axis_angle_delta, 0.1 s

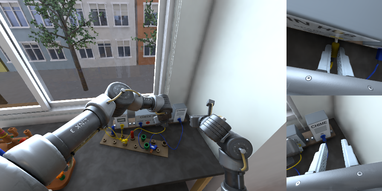R 625 -155 221, 82 1 -57, 11 -98 15, 30. L 697 15 49, 46 -4 -89, 36 -90 22, 14. Base. Camera 136 21 660, 80 19 -57, 24 -97 0

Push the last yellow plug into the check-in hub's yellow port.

right position: 0.0 0.0 0.0
left position: 1.5 0.7 0.0; rotation: 0.48 -0.81 0.34 1.4; gripper: 0.0
base: 0.0 0.0 0.0
